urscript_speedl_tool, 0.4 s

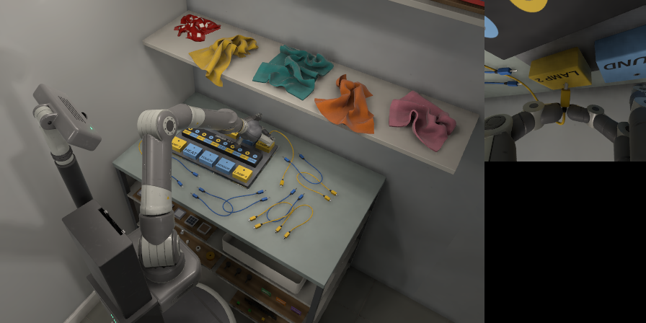R 124 1309 1339, 67 64 38, -49 0 87, 5, tips 0 -16 157, 30 104 173, 0 12 160, -30 111 168. Base. Camera 1381, 0 74 67, 100 0 0

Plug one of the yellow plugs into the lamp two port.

speedl(in_tool([0.031, -0.002, -0.028, 0.00, 0.00, 0.00]), a=5)
rq_move(255)
set_thumb([0.000, 0.000, 0.000])
set_index([0.000, 0.000, 0.000])
set_middle([0.000, 0.000, 0.000])
set_ring([0.000, 0.000, 0.000])
set_base([0.000, 0.000, 0.000])
